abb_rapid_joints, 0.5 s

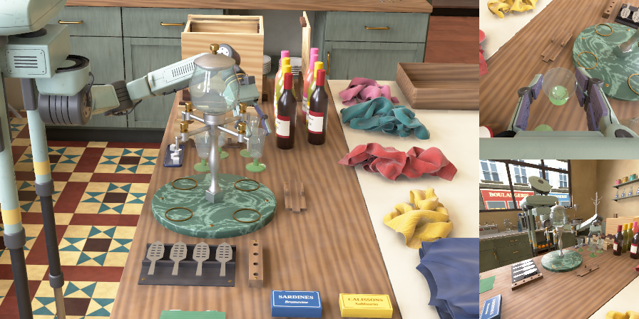R joints -86 71 69 101 70 82 47, 709 170 119, 37 -65 -67, -87 -50 0, 57. Torso joints 617. Base. Camera 671 -1638 858, 0 91 -42, 100 1 2
MoveAbsJ [-85.8,70.6,68.6,100.8,69.9,81.6,47.1], vmax, fine, tool0;
g_MoveTo 56.8;
Set_torso [617.3];
Set_base [0.0,0.0,0.0];

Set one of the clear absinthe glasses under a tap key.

MoveAbsJ [-85.0,74.0,66.1,111.8,68.3,78.8,35.4], vmax, fine, tool0;
g_MoveTo 52.7;
Set_base [0.0,-0.1,0.0];
